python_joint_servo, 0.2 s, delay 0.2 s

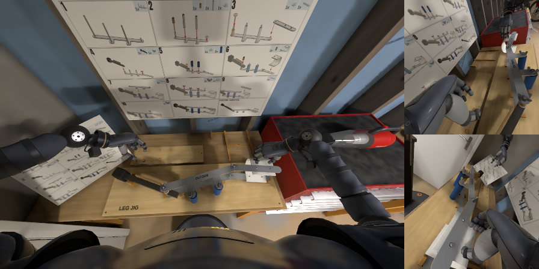R joints 2 47 -6 97 85 -83 -78, 400 -322 155, 0 3 -100, 9 100 3, 48, tips 15 15 124, 21 78 125, 3 78 125, -13 79 122, -28 81 109. L joints 61 79 -85 113 106 -37 -23, 420 261 249, -16 -21 -96, -70 72 -4, 21, tips 15 -22 124, 15 -72 125, 6 -43 74, -10 -40 66, -21 -39 60. Torso joints 906. Base. Camera 123 -3 776, 59 -3 -80, -4 -100 0
right.servo_j([0.030, 0.824, -0.100, 1.686, 1.484, -1.449, -1.356])
right.gripper.move(0.048)
right.move_thumb(0.015, 0.015, 0.124)
right.move_index(0.021, 0.078, 0.125)
right.move_middle(0.003, 0.078, 0.125)
right.move_ring(-0.013, 0.079, 0.122)
right.move_little(-0.028, 0.081, 0.109)
left.servo_j([1.072, 1.377, -1.489, 1.978, 1.847, -0.640, -0.408])
left.gripper.move(0.021)
left.move_thumb(0.015, -0.022, 0.124)
left.move_index(0.015, -0.072, 0.125)
left.move_middle(0.006, -0.043, 0.074)
left.move_ring(-0.010, -0.040, 0.066)
left.move_little(-0.021, -0.039, 0.060)
torso.move(0.906)
base.move(0.000, 0.000, 0.000)

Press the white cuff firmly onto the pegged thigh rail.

right.servo_j([0.039, 0.801, -0.124, 1.627, 1.469, -1.431, -1.403])
right.move_index(0.021, 0.079, 0.125)
right.move_little(-0.027, 0.081, 0.110)
left.servo_j([1.075, 1.368, -1.489, 1.973, 1.840, -0.645, -0.398])
left.move_little(-0.021, -0.039, 0.059)
